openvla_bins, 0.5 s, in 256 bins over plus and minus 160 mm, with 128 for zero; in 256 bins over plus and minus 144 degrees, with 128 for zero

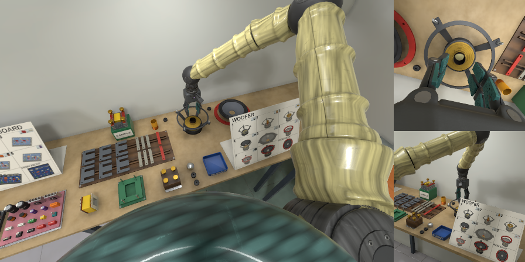R -25 -119 966, 0 61 79, -94 28 -21, 55. Base. Head -19 52. Camera 845, 0 -61 -79

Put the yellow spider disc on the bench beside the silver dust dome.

127 141 144 128 128 128 124 128 128 128 128 128
